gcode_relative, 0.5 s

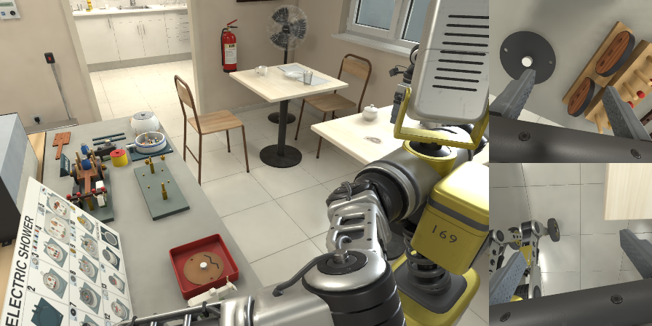R 287 -404 241, 0 0 -100, 0 -100 0, 110. L 61 694 131, 0 0 -100, 13 -99 0, 80. Base. Camera -172 656 697, 67 -51 -54, -61 -79 -1

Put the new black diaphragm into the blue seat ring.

T2 G91 G1 X-61.4 Y64.7 Z-28.3
